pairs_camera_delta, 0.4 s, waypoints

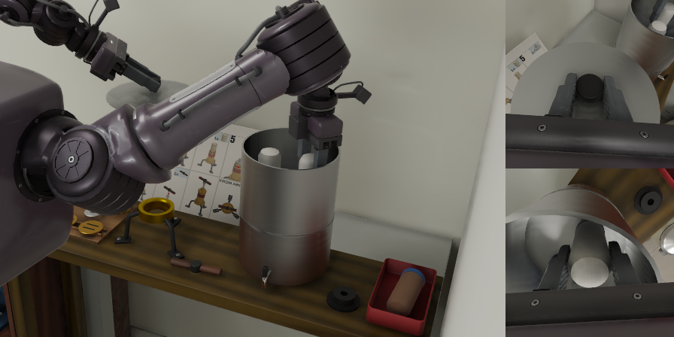R 106 6 1186, -4 89 46, 41 44 -80, 42. L -195 -169 1266, 80 47 37, 14 46 -88, 29. Base. Camera 751, 4 -89 -46

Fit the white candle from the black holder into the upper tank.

R: position x=+0 y=+1 z=+0 rotation rx=-0.2 ry=-1.0 rz=-0.7 grip=+12 | L: position x=+0 y=-1 z=+0 rotation rx=+0.0 ry=+0.0 rz=-0.1 grip=-29 | base forward=+0 left=+0 turn_left=+0.0
